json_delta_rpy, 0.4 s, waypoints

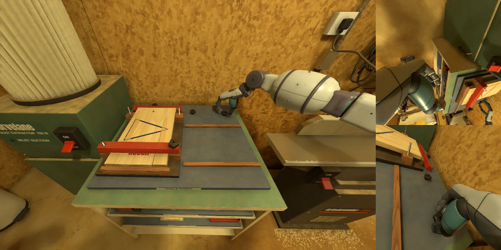R 894 -223 823, 0 0 -100, 66 75 0, 36, tips 22 29 153, 29 86 155, 6 87 154. L 297 474 912, 51 -86 0, 0 0 100, 45, tips 21 -25 153, 30 -90 154, 6 -90 155. Base. Head 0 40. Camera 258 0 1255, 77 0 -64, 0 -100 0

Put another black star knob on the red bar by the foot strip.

{"right": {"position": {"x": -0.1, "y": -0.1, "z": 0.2}, "grip": 0.23, "thumb": {"thumb_x": -0.5, "thumb_y": 1.7, "thumb_z": -0.9}, "index": {"index_x": 0.0, "index_y": -8.0, "index_z": 0.0}, "middle": {"middle_x": -1.0, "middle_y": -2.7, "middle_z": 0.1}}, "left": {"thumb": {"thumb_x": 0.1, "thumb_y": 0.0, "thumb_z": 0.0}, "index": {"index_x": 0.1, "index_y": -0.5, "index_z": 0.4}, "middle": {"middle_x": 0.0, "middle_y": -0.3, "middle_z": -0.5}}, "base": {"forward": 0.2, "left": 0.0, "turn_left": 0.0}, "head": {"pan": -0.1, "tilt": 0.0}}
